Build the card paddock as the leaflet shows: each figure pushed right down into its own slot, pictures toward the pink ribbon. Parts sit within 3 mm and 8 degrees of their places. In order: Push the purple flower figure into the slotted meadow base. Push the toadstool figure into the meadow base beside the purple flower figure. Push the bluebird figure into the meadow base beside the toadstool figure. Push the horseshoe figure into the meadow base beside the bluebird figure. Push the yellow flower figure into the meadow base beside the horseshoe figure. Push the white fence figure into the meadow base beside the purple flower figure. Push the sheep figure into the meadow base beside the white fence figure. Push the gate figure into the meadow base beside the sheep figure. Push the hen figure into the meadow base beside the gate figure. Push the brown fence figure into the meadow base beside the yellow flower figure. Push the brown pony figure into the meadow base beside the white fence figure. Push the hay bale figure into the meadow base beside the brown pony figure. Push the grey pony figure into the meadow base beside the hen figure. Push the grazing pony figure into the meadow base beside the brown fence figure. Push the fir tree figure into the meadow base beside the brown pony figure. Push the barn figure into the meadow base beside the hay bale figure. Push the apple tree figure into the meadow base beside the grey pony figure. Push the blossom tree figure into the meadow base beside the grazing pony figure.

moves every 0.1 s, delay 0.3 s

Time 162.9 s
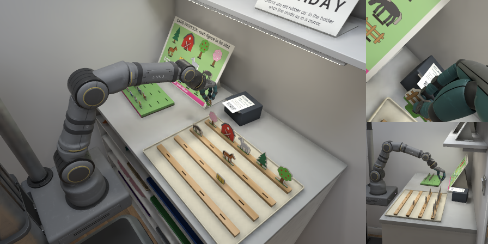C543 R516661459507600506582491556000t514534604i517544605m503544605e431602394

R434509524500501501500
R433509522t501513495m500496499
R433509521
R434510521500501500500
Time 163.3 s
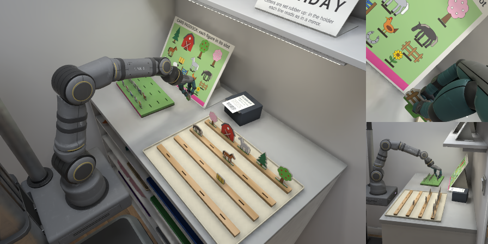C543 R495664471508600506582490556000t514534604i517544605m503544605e422599394

R437512520
R443516518
R459523513
R476528507500501501500
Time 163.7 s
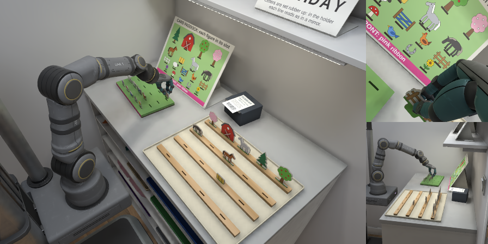C543 R472667477508600505583491555000t513534604i517544605m503544606e415598391

R491525502
R497519500
R501510500
Rt500513495m501496498
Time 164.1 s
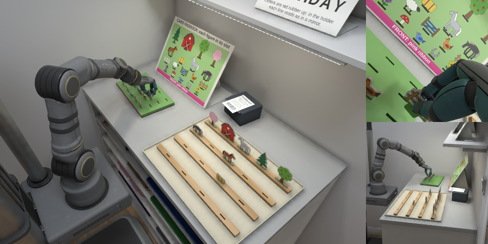C543 R456674482508600505583490554000t513534604i517544605m503544606e414598393

hold
R501500499
hold
hold
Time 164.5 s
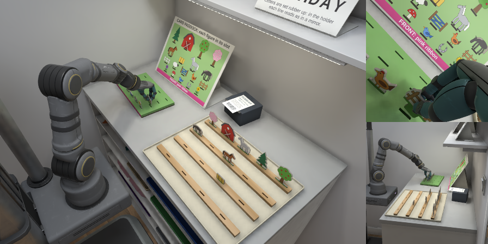C543 R455679482507600505584491554000t513534604i517544605m503544606e414599396

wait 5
R501501499500499499500
R501503499499497498500
R500505500498495497500
R500506500497494497500
R500507501498495497500
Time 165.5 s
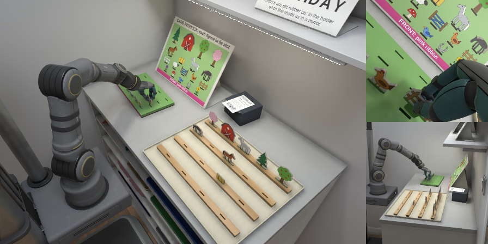C543 R455679482508600505584491554000t513534604i517544605m503544606e414599396

R501507500
R501507500
R501507499
R500507499t500513495i500492497m500496497
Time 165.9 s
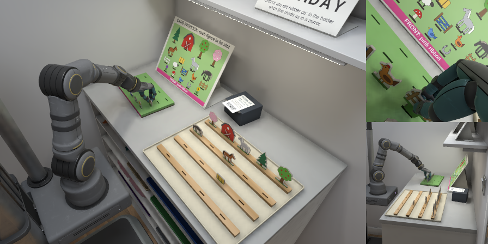C543 R455681482511599503580489560000t513534604i517544605m503544606e414599397

R500507499
hold
R501502500
hold
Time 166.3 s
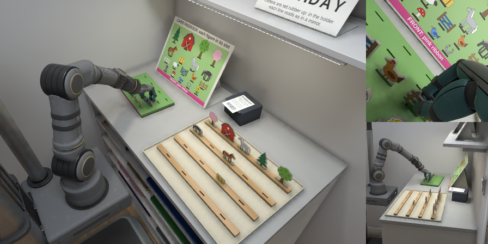C543 R455683482512599503579489560000t513534604i517544605m503544606e415599397

hold
Rt500508497i500494498m501497499
Rt500502500i500499500m500499500
Rt500499500i500501500m500501500
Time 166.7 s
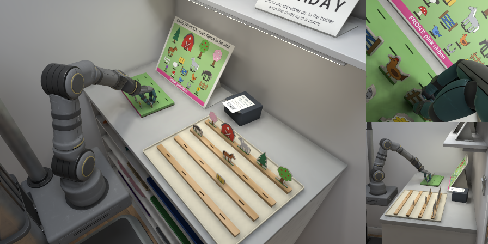C543 R455685482512599503579489560000t513534604i517545606m503544605e415599398

Rt500499500i500501500m500501500
Rt500498499i500502499m500502499
Rt500498500i500503500m500503500
Rt500493500i500507500m500507500
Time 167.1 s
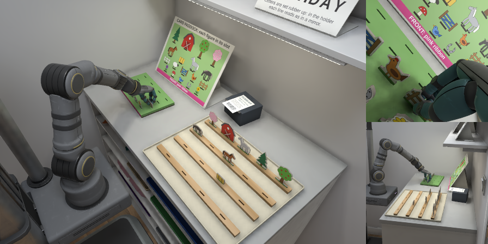C543 R455685482512599503579489560000t513533605i517546606m503545606e415599398

Rt500494500i500506500
Rt500496500
hold
R501498499
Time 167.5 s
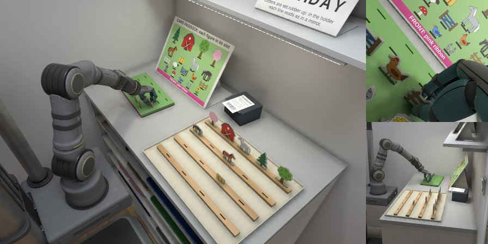C543 R455685482512599503579489560007t513529604i517549606m503549605e415599398

R501495499
R501490500
R501483500
R503478499
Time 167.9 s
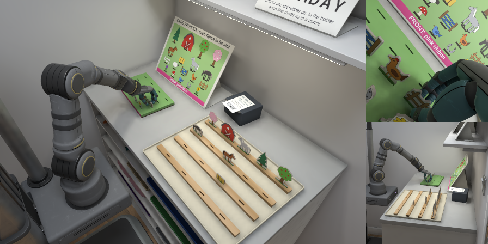C543 R455684482512599503579489560015t513525604i517553605m503553605e415599398

R508474497
R518475494
R534480488500500501500
R548485483
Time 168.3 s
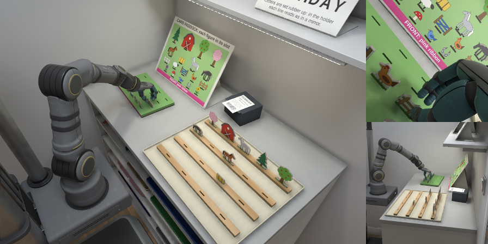C543 R455679482512599504579489560015t513525604i517553605m503553605e414599396

R559489480
R563490479501501501500
R564490478
R563490476
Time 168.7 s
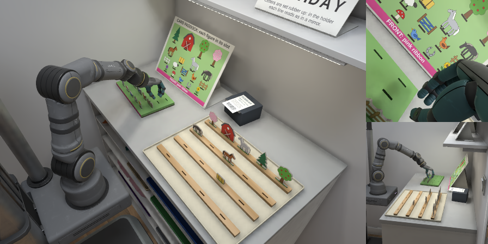C543 R469672478511599503579489560015t513525604i517553605m503553605e415598392

R561490473
R560490469
R557490465500500500500
R554491460
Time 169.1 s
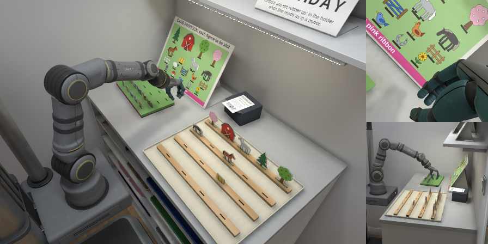C543 R488669472510599504580490559015t513525604i517553605m503553605e419598393

R549492455500500501500
R545494450
R539495446
R534497443
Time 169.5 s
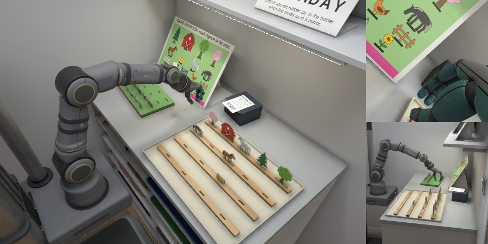C543 R507666460509599504580490559015t513525604i517553605m503553605e425600392

R529498439501500500500
R525499437
R521500436
R519501436500500501500
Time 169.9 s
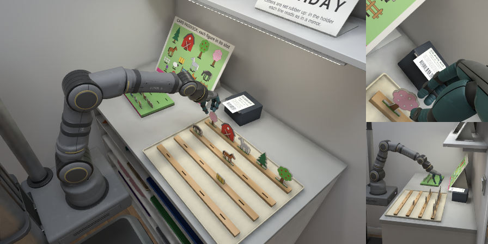C543 R521664443509600504580491559015t513525604i517553605m503553605e430600388

R518502436
R517503439
R514506447
R511509459
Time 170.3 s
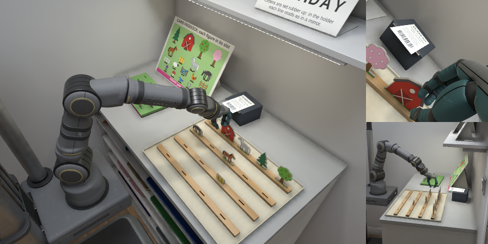C543 R528665421508600505580490559015t513525604i517553605m503553605e432600383

R507512475
R504513488
R501509497
hold
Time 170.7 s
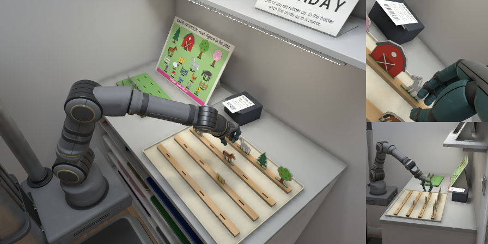C543 R534667403507600505580491559015t513525604i517553605m503553605e436602378

hold
hold
hold
hold
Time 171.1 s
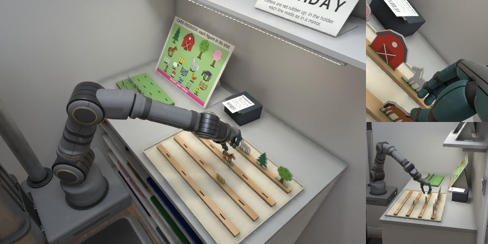C543 R534670402508600505580491559015t513525604i517553605m503553605e437602377

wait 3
R501508500
R502517499
R502527499500499501500
R501531499
R500528500
R500521500
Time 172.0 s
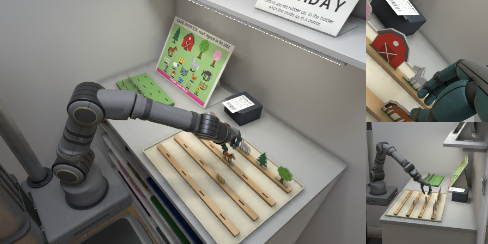C543 R534673402507600505580491559015t513525604i517553605m503553605e438603377

R500512500
hold
hold
R501500500
